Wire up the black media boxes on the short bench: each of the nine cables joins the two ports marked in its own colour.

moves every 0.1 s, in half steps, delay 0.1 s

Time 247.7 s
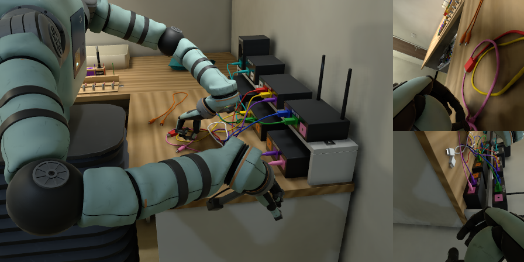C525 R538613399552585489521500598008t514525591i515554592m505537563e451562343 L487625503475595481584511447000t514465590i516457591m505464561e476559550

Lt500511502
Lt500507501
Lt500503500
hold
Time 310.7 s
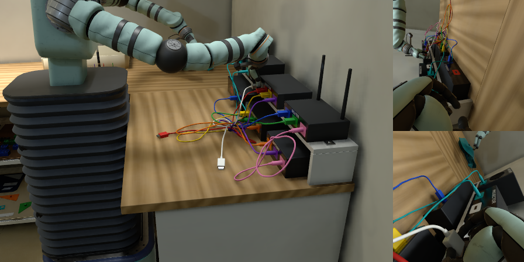C525 R550601554524597502493500600009t517524592i516552593m505538552e480558497 L504602672560579514478500598008t514475590i515446592m506463562e410536704

R489500495507500497500t500498500i499502500
R478502493513496494500t500497500i500503500
R467504493514496493500t500495500i500504500
R463502491514496493500t499492499i499507499m500499504
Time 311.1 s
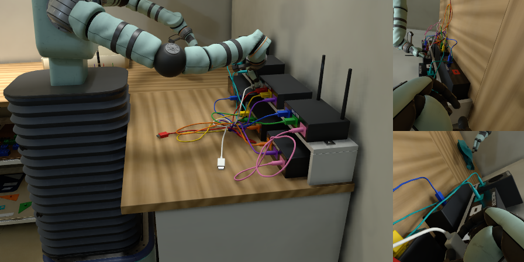C525 R548602554525597506492496600011t516522592i515554593m506538552e478561493 L504602672560579514478500598008t514475590i515446592m506463562e410536704

R475500491t498492499i499505499m500498506
Rt498498499i499503499m500499506
Rt498502500m500500505
Rt499503500m500501504
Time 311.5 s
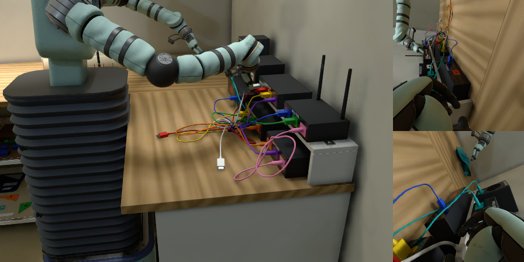C525 R543602553528595512490490599020t515515591i514560592m506536558e474565488 L504602672560579514478500598008t514475590i515446592m506463562e410536704

hold
hold
R496496500m500500501
hold
